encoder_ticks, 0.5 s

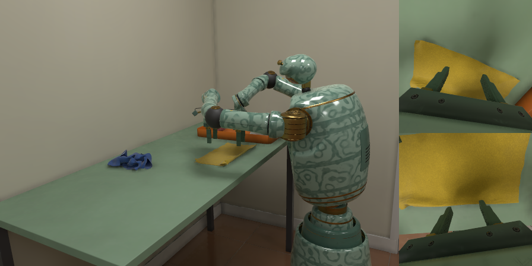R joints 128 11 -106 105 135 -89 104, 448 -2 67, 3 -2 -100, 16 -99 2, 62. L joints 108 13 -83 75 132 -120 -68, 584 47 81, 1 0 -100, 16 -99 1, 74. Torso joints 201. Base. Camera -299 1547 548, 52 -82 -24, -85 -53 -5
3510,2177,838,3239,3584,1031,3237,62,3279,2200,1098,2903,3548,679,1279,74,201,0,0,2048

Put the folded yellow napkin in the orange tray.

3507,2131,821,3188,3599,1057,3310,62,3263,2135,1115,2828,3544,654,1183,74,202,0,0,2048
